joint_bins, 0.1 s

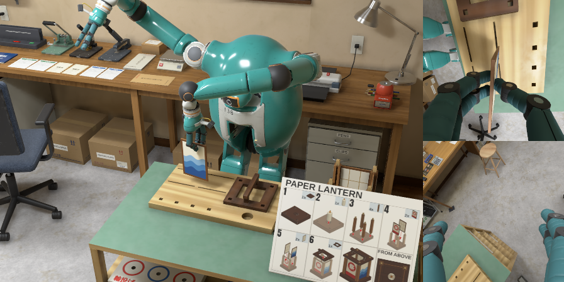R joints 41 120 1 97 -82 87 -25, 405 -522 525, 59 -29 -75, -68 -68 -28, 126, tips 0 -75 146, 12 74 147, -12 74 147. L joints 113 26 -90 75 -64 84 62, 440 -49 212, -13 1 -99, 98 -12 -13, 0, tips 0 7 145, 12 -8 147, -12 -8 146. Torso joints 482. Base. Camera 1924 715 1221, -78 -37 -51, -41 91 -3

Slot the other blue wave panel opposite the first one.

128 128 128 128 128 128 128 255 128 128 128 128 128 128 128 128 128 128 142 130 141 127 131 116 0 128 128 128 128 128 128 128 128 128 128 128 128 128
